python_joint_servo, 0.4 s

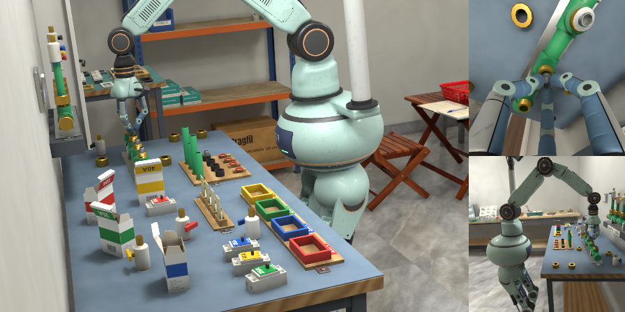R joints 5 37 90 1 48 -6, 551 -47 120, 0 0 -100, 100 1 0, 10, tips 0 -12 147, 11 7 147, -11 8 147. Torso joints 319. Base. Camera 714 1767 574, -24 -92 -30, -96 27 -8
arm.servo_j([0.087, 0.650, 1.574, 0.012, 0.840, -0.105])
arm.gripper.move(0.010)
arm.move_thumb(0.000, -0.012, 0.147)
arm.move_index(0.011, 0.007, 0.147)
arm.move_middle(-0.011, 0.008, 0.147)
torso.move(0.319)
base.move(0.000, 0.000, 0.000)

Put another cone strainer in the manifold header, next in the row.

arm.servo_j([0.087, 0.664, 1.581, 0.012, 0.819, -0.106])
arm.gripper.move(0.000)
arm.move_thumb(0.000, -0.004, 0.143)
arm.move_index(-0.001, 0.002, 0.141)
arm.move_middle(0.001, 0.000, 0.140)
